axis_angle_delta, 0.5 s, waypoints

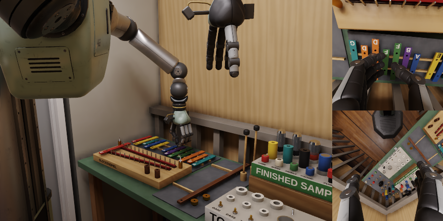R 410 -33 466, 0 0 -100, 0 100 0, 126, tips 0 -75 145, 23 74 147, 0 74 147, -23 74 147. L 352 558 81, 0 -1 -100, -67 74 -1, 13, tips 0 17 145, 23 -14 146, 0 -14 146, -23 -15 146. Base. Camera 251 -706 531, 3 97 -24, 100 -4 -3

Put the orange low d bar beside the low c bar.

right position: 0.0 0.0 0.0; rotation: 0.94 -0.34 0.02 0.1
left position: 5.3 -1.0 -2.6; rotation: 0.70 -0.36 -0.62 0.7; thumb: 0.0 0.0 0.0; index: 0.0 0.0 0.0; middle: 0.0 0.0 0.0; ring: 0.0 0.0 0.0
base: 0.0 0.0 0.0
